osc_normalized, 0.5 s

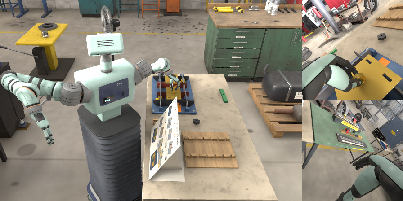R 256 -429 356, 0 0 -100, 100 0 0, 81, tips 13 -10 103, 18 89 104, 3 90 105. L -8 522 119, 12 -19 -97, -68 -73 6, 6, tips 14 -31 104, 19 -50 103, 3 -49 101. Base. Camera 1233 -571 1151, -67 48 -57, 58 81 0

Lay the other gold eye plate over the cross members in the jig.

[0.000, 0.000, 0.000, 0.000, 0.000, 0.000, -1.00, 0.000, 0.000, 0.000, 0.000, 0.000, 0.000, 0.000, 0.000, 0.000, 0.003, -0.009, -0.050, -0.001, -0.002, 0.033, 1.00, 0.000, 0.000, 0.000, 0.000, 0.000, 0.000, 0.000, 0.000, 0.000, 0.000, 0.000, 0.000]
